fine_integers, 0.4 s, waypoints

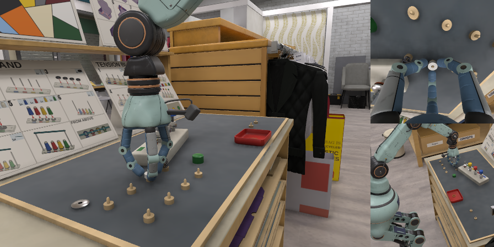R 520 138 31, 0 1 -100, 22 97 1, 23, tips 0 -19 146, 17 10 146, -17 9 146. Base. Camera 228 502 221, 48 -85 -21, -87 -49 -4
51997,13842,3141,3547,31204,132,2294,0,-1946,14645,1709,997,14620,-1667,946,14611,0,0,0

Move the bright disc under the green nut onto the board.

52005,13847,3859,3545,31201,135,2686,0,-2076,14639,1893,1114,14624,-1835,1027,14609,-17,6,1
